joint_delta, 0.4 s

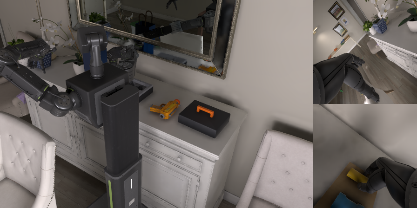R joints 86 56 -117 48 93 -51 81, 577 -563 971, 14 35 -93, 18 -93 -33, 11, tips 13 23 104, 13 56 105, 5 37 62, -8 34 55, -18 33 50. L joints 131 26 -113 108 87 -68 81, 516 46 1259, 0 0 -100, -100 0 0, 81, tips 13 10 103, 18 -89 104, 3 -90 105, -11 -90 102, -24 -88 86. Torso joints 841. Base. Camera -934 797 2078, 50 -65 -57, -77 -63 4

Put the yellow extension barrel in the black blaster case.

R563562502571464461482489t501511497i502489498m500500497r500500498l500500498 L501500500501500500501500 B500500500
